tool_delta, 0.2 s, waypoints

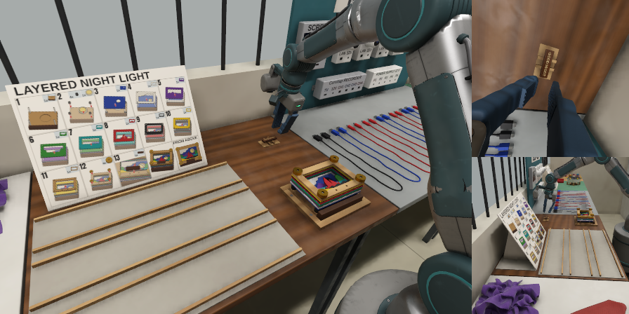R 168 445 815, -9 98 17, -47 -20 86, 23. Base. Camera 503, 3 59 81, 100 -5 0

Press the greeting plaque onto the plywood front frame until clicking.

R503496518500500500500 B499500500
